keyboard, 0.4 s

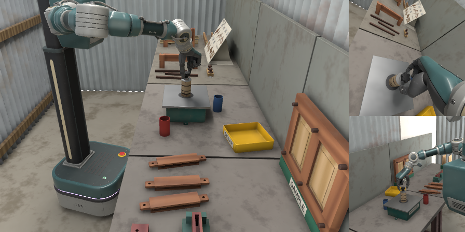R 57 444 1176, 0 100 -1, 46 1 89, 28, tips 15 17 124, 15 76 125, 6 44 74, -10 40 66, -21 39 59. Base. Camera 634, 1 48 87, 100 -1 0

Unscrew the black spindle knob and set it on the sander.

> w1 e26
